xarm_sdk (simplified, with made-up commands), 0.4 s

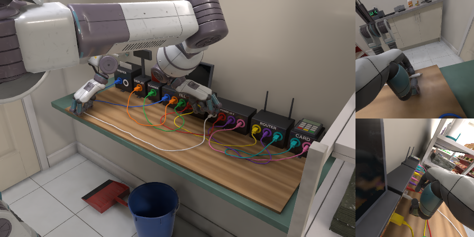R 733 -206 77, 20 -23 -95, 5 -97 25, 13, tips 24 35 133, 26 82 135, 9 55 85. L 488 310 9, -5 28 -96, 99 15 -1, 6, tips 25 -40 132, 26 -77 135, 9 -54 93. Base. Camera -224 -839 730, 66 55 -51, 64 -77 0
right.set_servo_cartesian([733.4, -206.3, 76.5, 165.3, -10.6, 5.7])
right.set_gripper_position(95)
right.move_thumb(23.8, 34.9, 133.4)
right.move_index(25.7, 82.3, 135.1)
right.move_middle(8.8, 54.8, 85.2)
left.set_servo_cartesian([488.1, 309.7, 9.5, -179.5, -16.6, 98.3])
left.set_gripper_position(41)
left.move_thumb(24.8, -39.6, 131.8)
left.move_index(26.4, -77.1, 134.6)
left.move_middle(8.7, -54.4, 93.3)
base.move(0.0, 0.0, 0.0)

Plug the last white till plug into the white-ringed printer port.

right.set_servo_cartesian([650.8, -219.8, 111.7, 171.3, -12.8, 2.3])
right.set_gripper_position(94)
right.move_thumb(23.8, 35.0, 133.4)
right.move_index(25.3, 82.0, 135.6)
right.move_middle(8.8, 54.5, 93.0)
left.set_servo_cartesian([487.2, 310.3, 7.0, -179.3, -16.7, 98.1])
left.set_gripper_position(75)
left.move_thumb(23.3, -35.9, 134.8)
left.move_index(26.4, -79.6, 135.6)
left.move_middle(8.7, -54.0, 92.7)
